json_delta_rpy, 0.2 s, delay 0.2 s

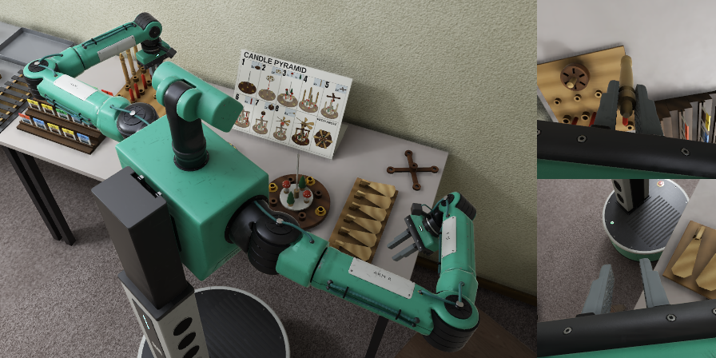R 412 -381 189, -59 36 -72, 53 85 0, 30. L 366 637 231, -1 1 -100, -100 -1 1, 18. Base. Camera -389 -718 1473, 44 46 -77, 72 -70 -1

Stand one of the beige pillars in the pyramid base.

{"left": {"position": {"x": 10.4, "y": -46.3, "z": -2.1}, "grip": 0.00}}
